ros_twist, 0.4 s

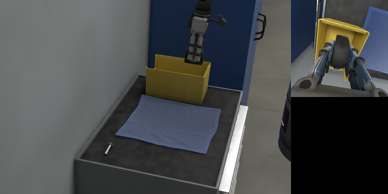R 538 -97 184, 7 0 -100, -1 100 0, 32. Camera 254 1658 918, 23 -85 -47, -96 -28 4

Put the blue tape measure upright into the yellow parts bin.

twist: {linear: {x: 0.001, y: 0.000, z: -0.062}, angular: {x: 0.00, y: 0.00, z: 0.00}}
gripper: {position: 0.001}
